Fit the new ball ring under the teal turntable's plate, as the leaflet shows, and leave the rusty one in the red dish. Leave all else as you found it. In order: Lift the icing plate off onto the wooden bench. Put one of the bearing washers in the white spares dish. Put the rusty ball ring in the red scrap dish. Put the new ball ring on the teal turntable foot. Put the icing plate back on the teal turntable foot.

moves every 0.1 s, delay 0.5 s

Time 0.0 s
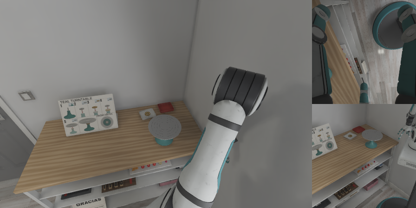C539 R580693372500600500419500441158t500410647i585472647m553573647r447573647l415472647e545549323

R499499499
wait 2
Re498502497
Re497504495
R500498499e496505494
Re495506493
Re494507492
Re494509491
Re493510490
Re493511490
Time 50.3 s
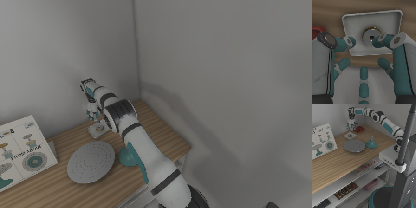C539 R402673425499600502403499523056t500464647i535489646m521529647r479529647l466489646e465591346

hold
R502503500t500498500i501499500m501501500r499502500l498499500
R502509500500500501500i502499500m502502500r498502500
R502518500t500498500l498499500
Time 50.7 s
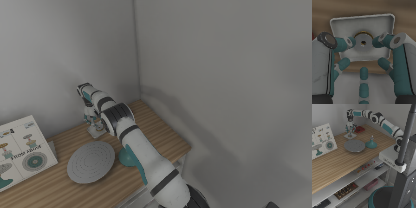C540 R399678422500600500403500523056t500464647i535489646m521529647r479529647l466489646e463594345

R501524501m501501500r499501500
R501525500
R501521500
R502515499
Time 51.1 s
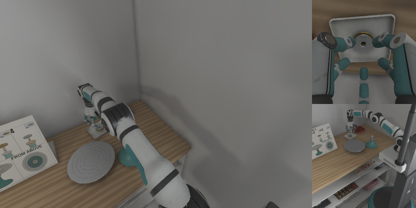C539 R399680422500600500403500523059t500462647i535488646m522530647r478530647l464488646e463595345

R502509499
R502504499
hold
hold
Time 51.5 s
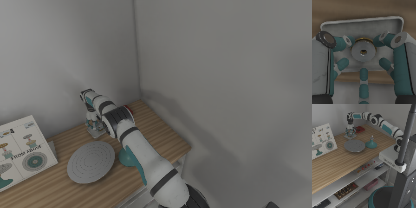C540 R399689423500600500403500523061t500462647i536488646m523531647r477531647l463488646e462599346

R501500500t500504500i497501500m498497500r502497500l503501500
Rt500505500i496501500m497496500r503496500l504502500
Rt500506500l504502500
Rt500506499i496501500m497496500r503496500l504501500
Rt500503499i499500500m499499500r501499500l501500500
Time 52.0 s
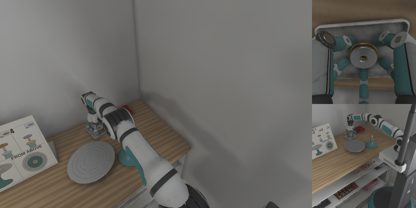C539 R399693423500600500403500523061t500462647i536488646m523531647r477531647l463488646e462602347

Rt500505498i495502498m496495498r504495498l505501498
Rt500508497i490504496m493491496r507491496l510503496
Rt500510496i488504495m492489494r509489494l512504495
Rm492490495r508490495
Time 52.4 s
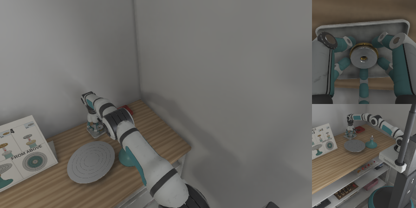C539 R399693423500600500403500523054t500464647i533489646m520528647r479528647l467489646e462602347

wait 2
R501494499
R501488499
R501476500
R502468499
R503462499
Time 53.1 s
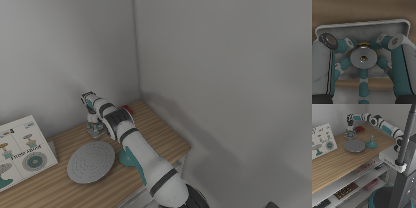C539 R399693423500600500403500523048t500467646i531490645m519525646r481525646l470490645e462602347

R506463496
R515468489
R525473481
R533478474
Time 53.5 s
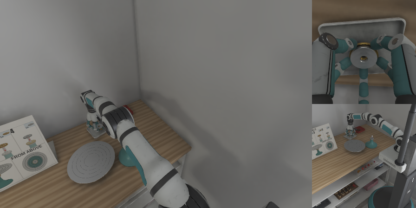C540 R399687423500600500403500523048t500467646i531490645m519525646r481525646l470490645e463597346

R538482470
R540484468
R541485468
R541485468
